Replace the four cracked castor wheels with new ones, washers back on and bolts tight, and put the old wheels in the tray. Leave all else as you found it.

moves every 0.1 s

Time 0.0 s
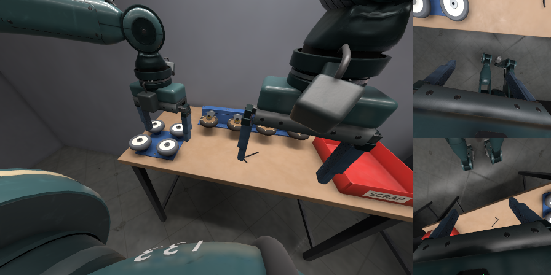C539 R527547281499600500408499538110e598504257 L472559318499600500592501461110e403494292 E522539

hold
E490505
E465517
E437531
E420539
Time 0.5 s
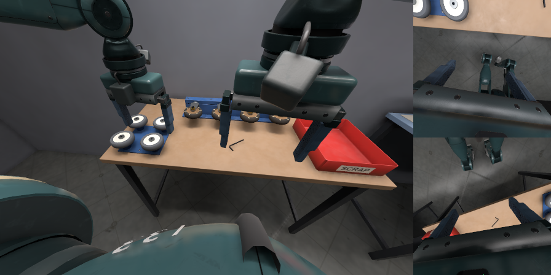C544 R517545286499600499403499523110e591502273 L457557314499600500597501477110e393491276 E513544

E426537
E451524
hold
hold
hold
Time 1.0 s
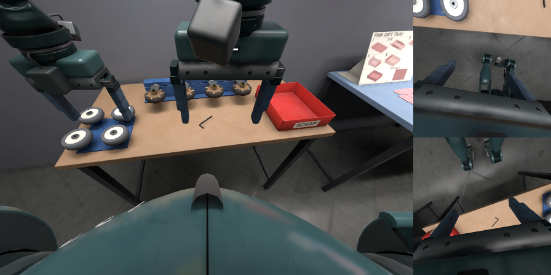C550 R503542290499600499400499501110e578499294 L439554304499600500600501498110e384489254 E500550

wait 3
R500499500 L500499500
R500495500e500495500 L500495500e500495500
R500487500e500486500 L500487500e500486500
R500479500e500479500 L500479500e500479500
R500474500e500476499 L500474500e500477499
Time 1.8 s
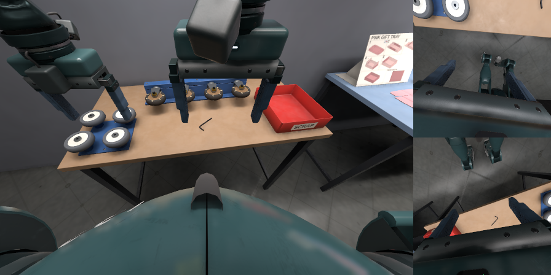C550 R503542290499600499400499501110e578499294 L439554304499600500600501498110e384489254 E500550

R500473500e499477499 L500473500e501477499
R500478500e500479500 L500478500e500479500
R500480500e500479500 L500480500e500479500
R500483500e500481501 L500483500e500480501
R500489500e501486501 L500489500e499484502
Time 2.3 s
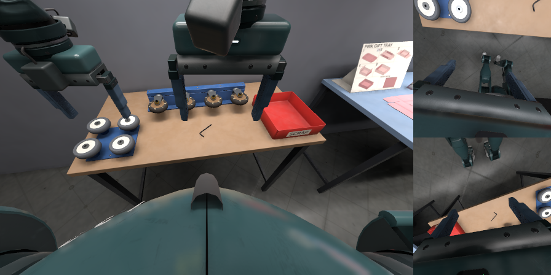C550 R503541290499600499400499501110e578499293 L439553304499600500600501498110e384488254 E500550

hold
hold
hold
hold
hold
hold
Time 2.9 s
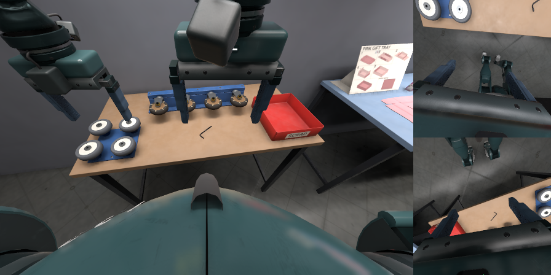C550 R503542290499600499400499501110e578499294 L439554304499600500600501498110e384489254 E500550

L499500502501500500500
L497500505503501501500
L495500508505503501500
L494500512507504502500e500499496
L492500515509505503500e501497495
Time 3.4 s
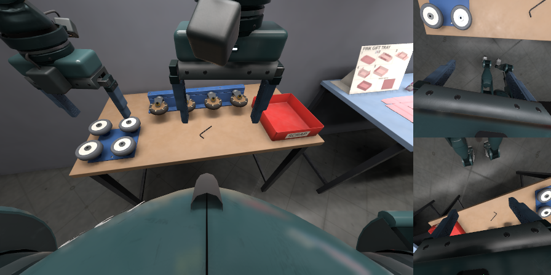C550 R503542290499600499400499501110e578499294 L437554308498600507600502495110e384489253 E500550

L490498519511506504500e500498494
L487497522512507504500e499499493
L485495524514509505500e498499492
L484493526516510507500e498498491
L483490528517512509500e499498490
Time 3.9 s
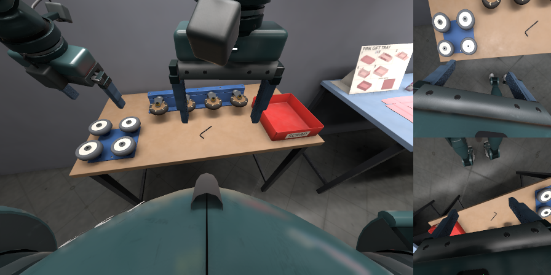C550 R503542290499600499400499501110e578499294 L430552320492595532597514482110e383488249 E500550

L482487529518513511500e498499489
L482484529518515512500e498500489
L483480529519517514500e497500488
L483477528520518516500e497501487
L485474526519519519500e498500486
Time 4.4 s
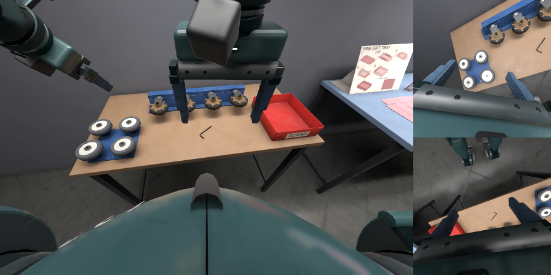C550 R503542290499600499400499501110e578499294 L421543336487575565582545464110e381488243 E500550

L487471523519520522500e498500485
L490469520519521524500e497501485
L494470516519523526500e496502484
L498471512518523528500e496503484
L502472507517523530500e496504484
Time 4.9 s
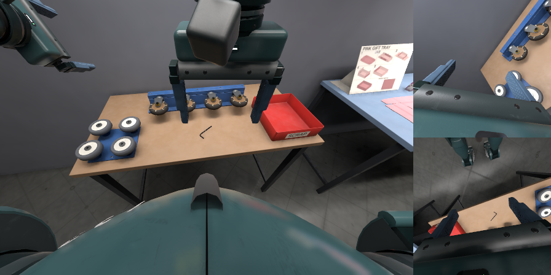C550 R503542290499600499400499501110e578499294 L417527346494542591534586463110e380489234 E500550

L505474502516524533500e495506482
L507476498516525535500e493510481
L507477493518526537500e489517479
L507479488520527538500e485525478
L508485484521528539500e483532480
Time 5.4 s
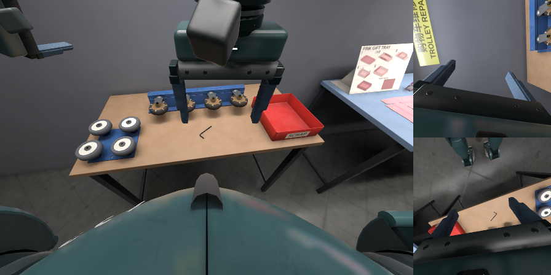C550 R503542290499600499400499501110e578499294 L421514344524514596459591497110e375496224 E500550

L510493481521527539500
L514502479522526539500
L517511478523527540500
L519521477523527540500e488536501
L520529477523527540500e491531506
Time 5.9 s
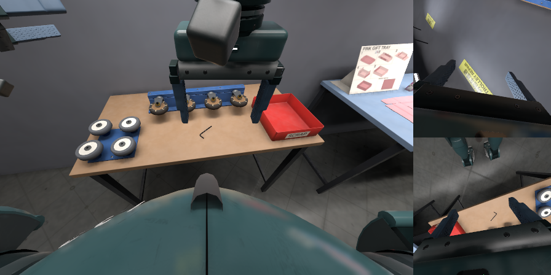C550 R503542290499600499400499501110e578499294 L428517332563509577425532558110e367516219 E500550

L521535477523528540500e491531509
L520540478523529539500e493528516
L516544479522530538500e494526518
L512547480521530537500e495523519
L508547482520530536500e497518522
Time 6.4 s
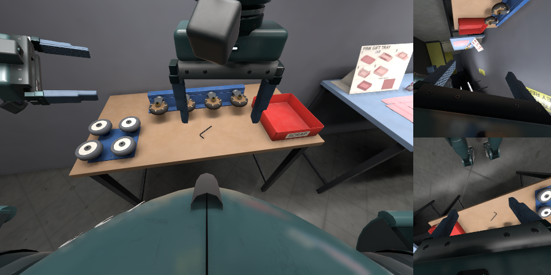C550 R503542290499600499400499501110e578499294 L437539320583536544473457586110e363531227 E500550

L503547484518531535500e498513524
L497545487516531534500
L491541490515531532500
L486536492512529531500e501506525
Re500498500 L482530495510527529500e502500522
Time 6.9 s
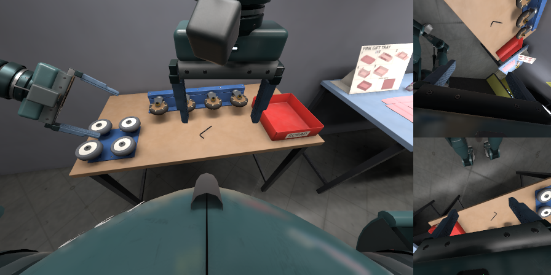C550 R503542290499600499400499501110e578499294 L434562313565574515553441561110e363537240 E500550

L480525497508526527500e503497521
Re500499499 L476521498507526528500e503496521
Re500499498 L476516500504522525500e504495518
L477510501503519522500e504496516
L478505502502517519500e504494513
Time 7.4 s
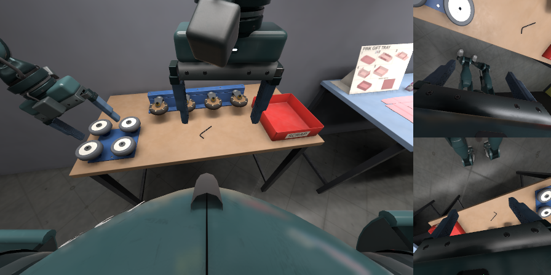C550 R503542290499600499400499501110e578499293 L422572313529596503593471522110e365535250 E500550

L480503502501514517500e504493512
L482501502500511515500e503495510
L485500502499509512500e503496509
L488499502499507509500e502495506
L492498501500505507500
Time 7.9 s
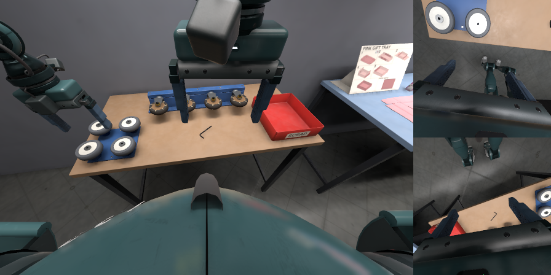C550 R503542290499600499400499501110e578498293 L412572314504600500600496502110e367532255 E500550

L495499500500503504500
L498500500500501502500
hold
hold
B501499500
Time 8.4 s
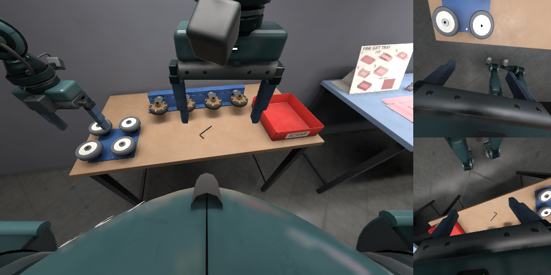C550 R503542290499600499400499501110e578499293 L411572314500600500600500499110e367531255 E500550

B505496502
B512491504
B520486506
B528481507
B534476509
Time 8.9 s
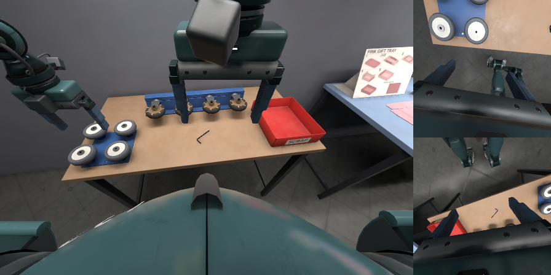C550 R503542290499600499400499501110e577499291 L411572314500600500600500499110e366531254 E500550

B539472511
B543469513
B547468513
B550466514
B550465514
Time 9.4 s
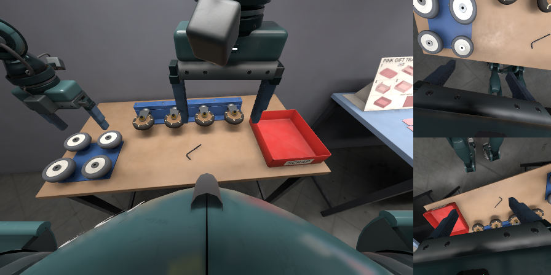C550 R503542290499600499400499501110e577499290 L411572314500600500600500499110e365531253 E500550

B550464514
B550465514
B548466514
B545468513
B540472512
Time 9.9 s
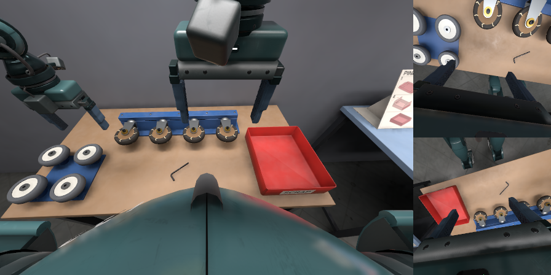C550 R503542290499600499400499501110e577499290 L411572314500600500600500499110e365531253 E500550

B536475510
B530479508
B524483507
B516488505
B509494503
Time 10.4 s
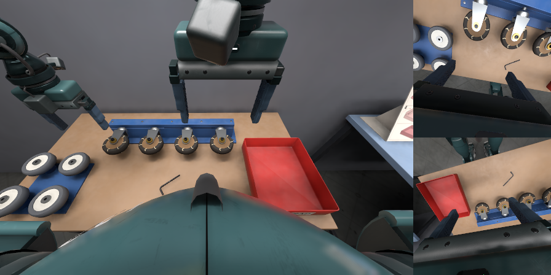C550 R503542290499600499400499501110e578499292 L411572314500600500600500499110e366531255 E500550

hold
hold
hold
hold
hold
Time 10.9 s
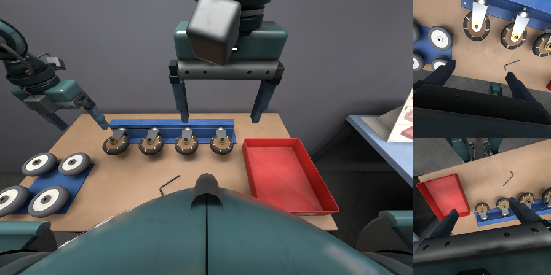C550 R503542290499600499400499501110e578499293 L411572314500600500600500499110e367531255 E500550

hold
hold
R489519503500507500460 L504497502500500493460
R477538506500515500460 L507493503500500485460
R472546507500518500460 L507493504500500482460
R472546507500518500460 L507492504500500483460
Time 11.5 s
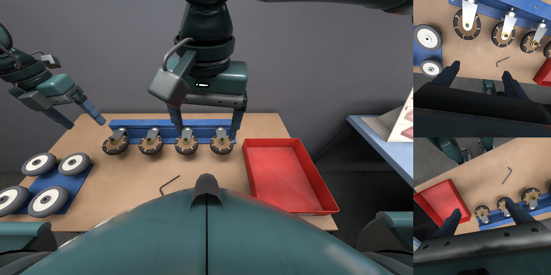C550 R496555292500600499402500519092e571502297 L414570315517598499598483499088e366532253 E500550

R474545506500518500460 L508491504501500483460
R474545507500518500460 L508491504501500483460
R473544507501517501460e470513508 L507492504500500483460
R472545507501517501466e470515507 L508492504500500482463
R473545507501518500500e468518506 L508491504500500482500
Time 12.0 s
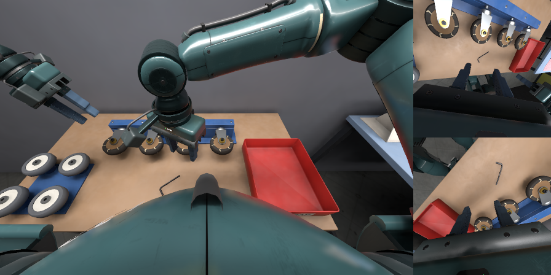C550 R481580296500600500413500550047e555510303 L418566317548588500588452499043e365534249 E500550

R473545507500518500500e468521505 L507490504500500483500
R473545507500518501500 L507490504500501483500
R473545507500518501500 L507491503500500484500
R473545507501517500500 L504495502500500490500
R475542506501516500500
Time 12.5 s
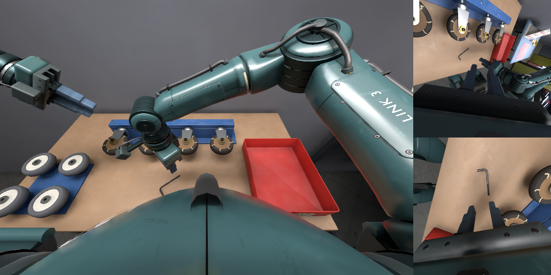C550 R466605299500600500435501576031e537524304 L421561319571571499571429499024e365535248 E500550

R485526504501510501500 L500500500
R495508502500504501500
hold
hold
R502515503500499500500
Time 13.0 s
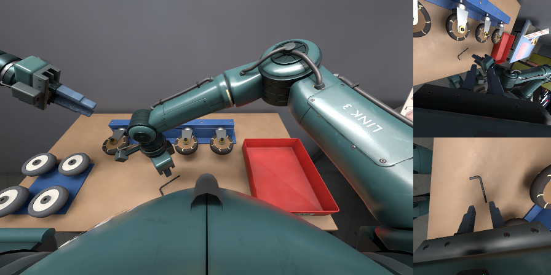C550 R463612300500600500442500582031e533528304 L421561319571571499571429499024e365535248 E500550

R503530506e496514500
R503536507500499500500
R503534506e499525501
R502531504e502530501 Le500498499
R501526502e500524499
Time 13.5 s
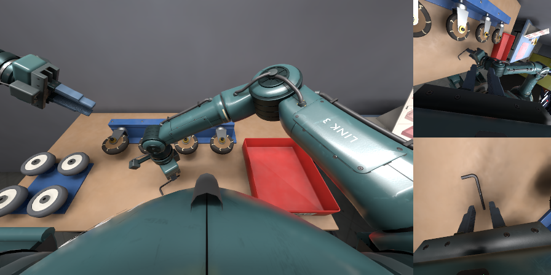C550 R464629303500600500441500581031e532540304 L422560319571571499571429499024e365535248 E500550

R500523501e500523498
R500522500e503524498
R500515500e501518498
R500506500
R500502500
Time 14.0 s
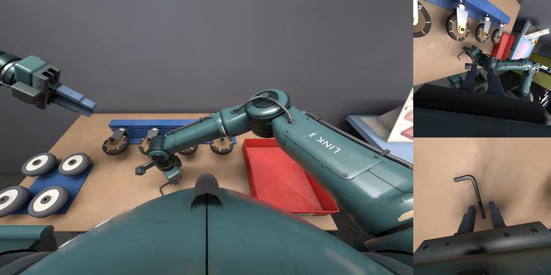C550 R464638304500600500441500581030e532550303 L421561319571571499571429499024e364535248 E500550

hold
R500502500500500500470
hold
hold
hold
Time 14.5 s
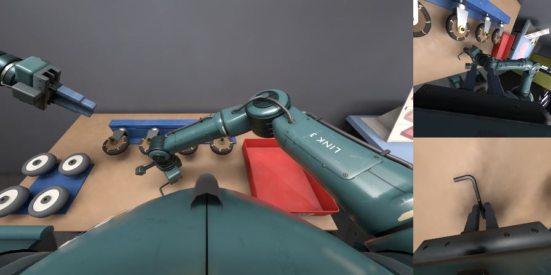C550 R464638304500600500441500581010e532550303 L421561319571571499571429499024e365535248 E500550

hold
hold
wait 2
R500494500
R500484500
R499465500
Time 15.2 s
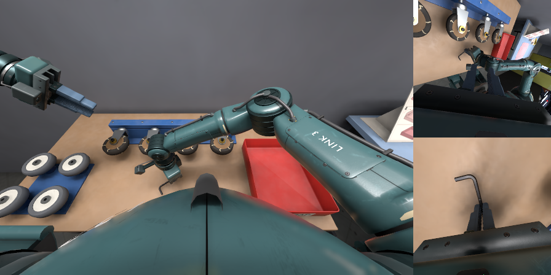C550 R464635303500600500441500581006e533548303 L422561319571571499571429499024e365535248 E500550

R500450499
R500444499e508466505
R500444500e507465502
R501445500e506467500
R504447502500499500500
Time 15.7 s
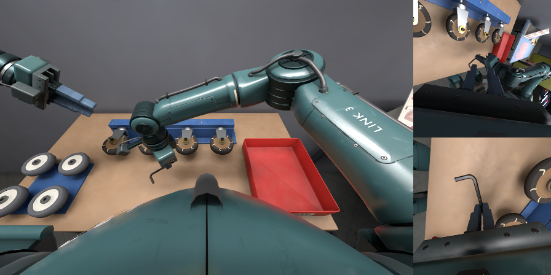C550 R464605304500600500441500581006e537530305 L421561319571571499571429499024e365535248 E500550

R513458509500497505500
R522471516500496510500
R526484519500497514500
R525492520500498517500
R524497519500498518500
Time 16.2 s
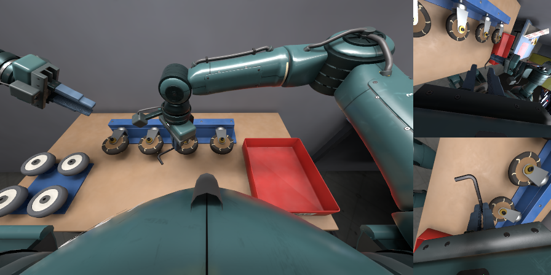C550 R475591311480598501439487578006e561526306 L421560319571571499571429499024e365534248 E500550

R524497519500498518500 L503501500500500500506
R525496519500498518500 L523506500
R525495520500498518500e550518485 L544512499
R525495519501499518500e547518482 L553514499
R525494519501499519500e542521479 L554514500
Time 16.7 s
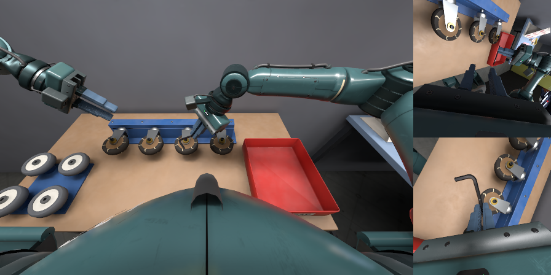C550 R489589322448585501445465576006e589536299 L437565318571571499571429499030e366535252 E500550

R525495519501498519500 L553515500
R523494519503495517500 L553514499
R515497511516482510500 L554515499
R505499504531468503500 L554514500
R499500500538462500500 L553514500
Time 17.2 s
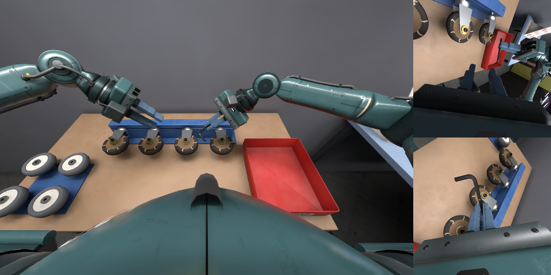C550 R498587329429571501438438548006e602547290 L466573318571571499571429499030e372535268 E500550

R499500500537463500500 L553515500e523498537
R500500500523477500500 L554515500
R500500500508492500500 L550513500
L530508500
L510503500
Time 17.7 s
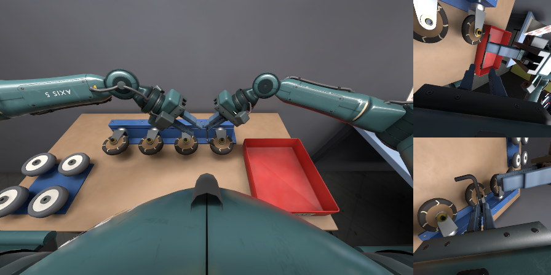C550 R498587329429571501429429500006e602549290 L492580317571570499570429499030e385535286 E500550

R500500500500500500500
hold
hold
L510510491500499501500
L520520484
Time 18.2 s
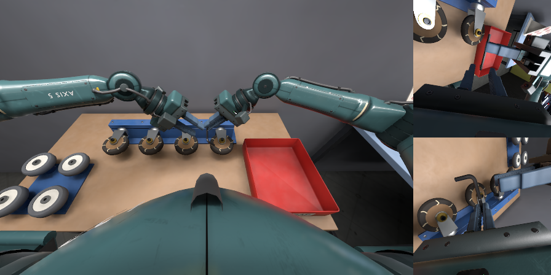C550 R498587329429571501429429500006e602550290 L494581316571571500571429499030e386535286 E500550

L523522487
L518518496
L510511500
L504505500
L501501500
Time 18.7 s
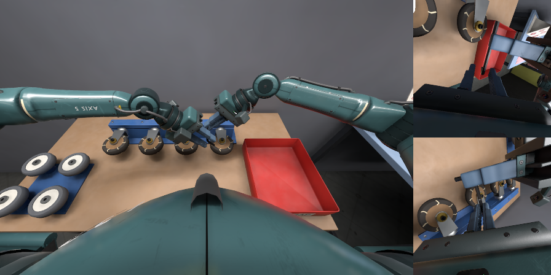C550 R498587329429571501429429500006e602550290 L501589312571571500571429499030e392538291 E500550

hold
L500500500500500500470
L500500500
hold
hold
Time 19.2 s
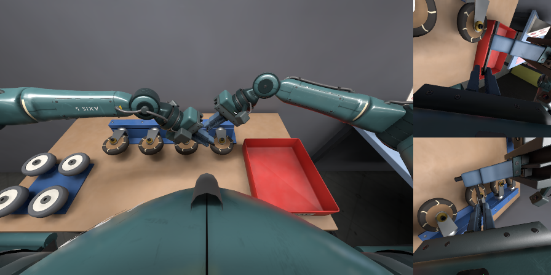C550 R498587329429571501429429500006e602550290 L502589313571571500571429499008e392538292 E500550

hold
hold
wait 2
R500499500500499500518
hold
hold
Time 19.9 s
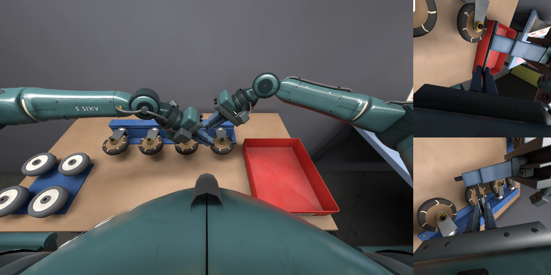C550 R498587329429571501429429500014e602550290 L501589313571571500571429499005e392538292 E500550

hold
hold
hold
R504497499
R512489499
R517483500
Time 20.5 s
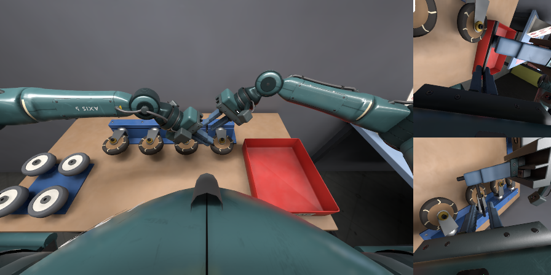C550 R501585329429571501429429500024e604549289 L502589313571571500571429499005e392538292 E500550

R518481500e512488492
R526484499
R542489498500500499500
R553495495500500496500 L503501503499500504500
R556500491500500493500 L507503510498498511500e522483516
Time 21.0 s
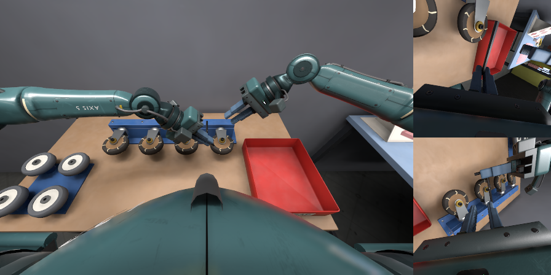C550 R519577328431572501428431500024e615544279 L502589313569572499572431500005e393537293 E500550

R556505487500500489500 L510505515497496516500
R555507483500500486500 L511505516497496517500
R555509481500500485500 L510505515497496517500
R555510481500500485500 L509505515498496517500
R556510481499500484500 L510505516498496517500
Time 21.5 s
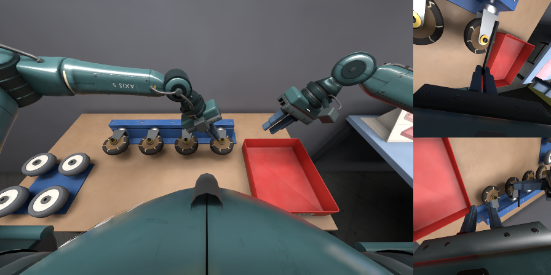C550 R550582319450587501413450500024e626541261 L507593321543590499590457508005e412527303 E500550

R555509482499500484500 L510504516498495517500
R555509481500500484500 L510504515499495517500
R556509481500500484500 L510503515499496517500
R556509480500500484500 L509503515500496517500
R556508481500500485500 L509503516500495517500
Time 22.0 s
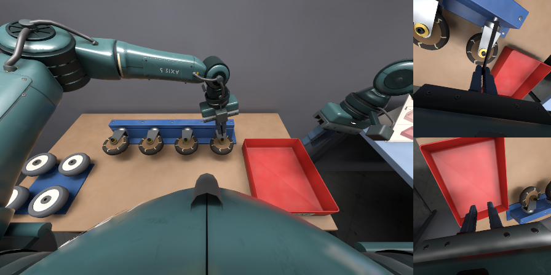C550 R580586308478597501403478500024e631538243 L513595330512599499598488517005e436523307 E500550

R556508481499500485500 L507502512499484513500
R556508481499500484500 L504500505499464506500e520491497
R542506485500500487500 L500500501500449501500
R519502493 L500500500500445500500
L500500500499457500500
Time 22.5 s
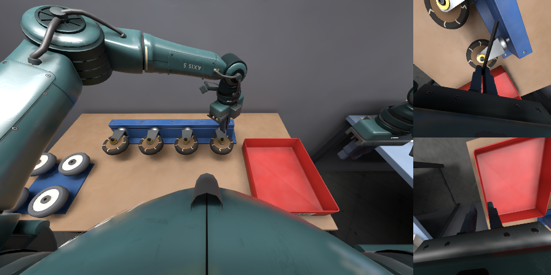C550 R604589299500600500400500500024e633536230 L515595333500600500566500575005e447519307 E500550

R500500501 L500500501499479499500
L500500500
hold
hold
hold
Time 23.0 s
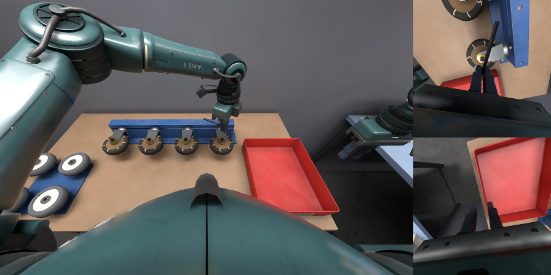C550 R604589299500600500400500500024e633536230 L514595333501600500551500586005e447518306 E500550

L497516502498502497500
L495530504497505494500
L496526503496504493500
L499514501497501494500
L500506500498500497500
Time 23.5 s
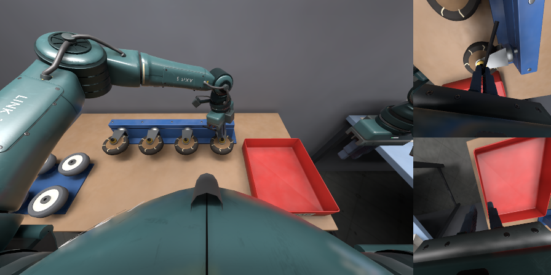C550 R603589299500600500400500500024e633536230 L513605334510599494554500584005e443527308 E500550

L500503500
L499502501500498500500
L498502502501497500500
L498501500506501502500
L499501499510504504500
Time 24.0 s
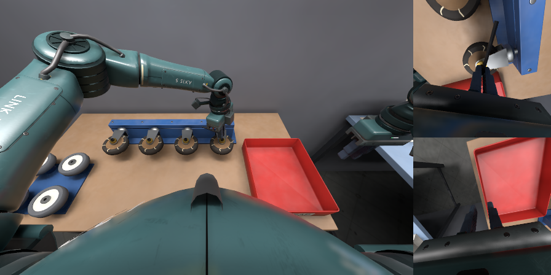C550 R603589299500600500400500500024e632536230 L513606334509600499555496584005e442526308 E500550

L500501501503501507500
L501501503494497509500
L501502502497501506500
L500503500504507502500
L499503500505503500500
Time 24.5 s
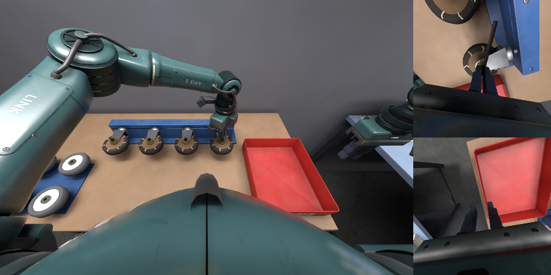C550 R603589300500600500400500500024e633536230 L513606334500600500558500582005e448526308 E500550

L499504500501497500500
L499504501500496500500
hold
hold
hold
L499503501500500500511
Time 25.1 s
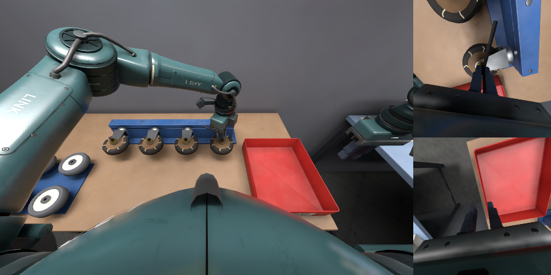C550 R603589300500600500400500500024e633536230 L513607334501600500554500584005e448525308 E500550

hold
hold
hold
L501489499
L501472499e499481497
